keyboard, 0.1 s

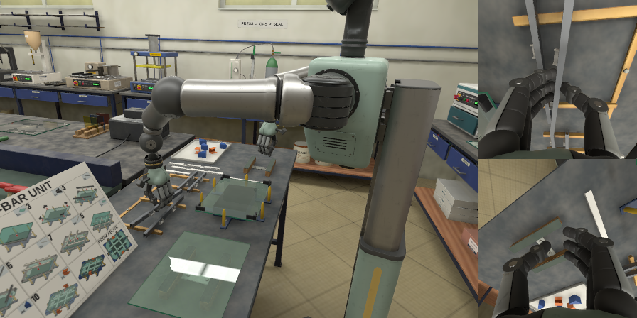R 155 469 1337, 1 100 0, -68 1 -74, 20, tips 0 -20 145, 23 18 146, 0 18 146, -23 18 147. L -271 543 942, 5 100 -2, -92 6 40, 4, tips 0 13 144, 23 -9 146, 0 -9 146, -23 -10 146. Base. Camera 1456, 1 36 93, 100 -3 0

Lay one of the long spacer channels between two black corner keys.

L> d18 r13 w3 i1 e8 j1 x4
